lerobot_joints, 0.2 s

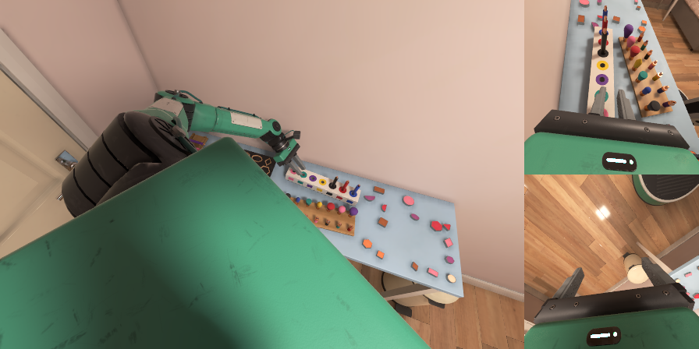R joints -35 104 -4 107 90 -48 21, 408 -559 255, 0 0 -100, 0 100 0, 110. L joints 29 56 -63 70 132 -46 80, 542 371 90, 23 -72 -65, -94 -33 3, 22. Torso joints 866. Base. Head 52 57. Camera 97 55 864, 33 43 -84, 79 -62 0
{"right_j1.pos": -35.5, "right_j2.pos": 103.9, "right_j3.pos": -4.4, "right_j4.pos": 106.9, "right_j5.pos": 90.2, "right_j6.pos": -47.9, "right_j7.pos": 20.7, "right_grip.pos": 100, "left_j1.pos": 29.3, "left_j2.pos": 56.0, "left_j3.pos": -63.4, "left_j4.pos": 70.0, "left_j5.pos": 131.9, "left_j6.pos": -46.4, "left_j7.pos": 79.6, "left_grip.pos": 20, "t1.pos": 866.4, "forward.pos": 0.0, "left.pos": 0.0, "turn_left.pos": 0.0, "pan.pos": 52.0, "tilt.pos": 57.1}

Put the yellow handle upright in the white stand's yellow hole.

{"right_j1.pos": -35.5, "right_j2.pos": 103.9, "right_j3.pos": -4.3, "right_j4.pos": 106.8, "right_j5.pos": 90.2, "right_j6.pos": -48.0, "right_j7.pos": 20.8, "right_grip.pos": 100, "left_j1.pos": 30.6, "left_j2.pos": 64.3, "left_j3.pos": -68.9, "left_j4.pos": 77.0, "left_j5.pos": 125.1, "left_j6.pos": -42.9, "left_j7.pos": 88.2, "left_grip.pos": 20, "t1.pos": 866.3, "forward.pos": 0.0, "left.pos": 0.0, "turn_left.pos": 0.0, "pan.pos": 52.0, "tilt.pos": 57.1}
